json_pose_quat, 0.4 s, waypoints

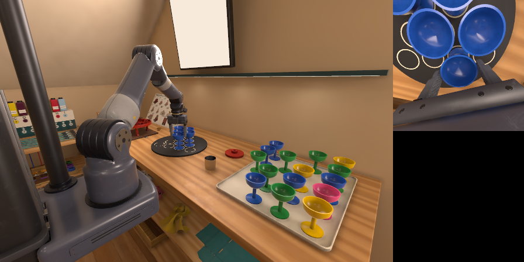R 537 304 100, 1 -1 -100, 57 -82 1, 75. Base. Camera -67 -523 445, 64 70 -30, 73 -68 -2
{"arm": {"position": [0.537, 0.304, 0.100], "rotation": [0.004, 0.955, 0.297, 0.002], "gripper": 0.075}, "base": [0.000, 0.000, 0.000]}

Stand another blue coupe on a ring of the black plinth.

{"arm": {"position": [0.537, 0.302, 0.112], "gripper": 0.085}}
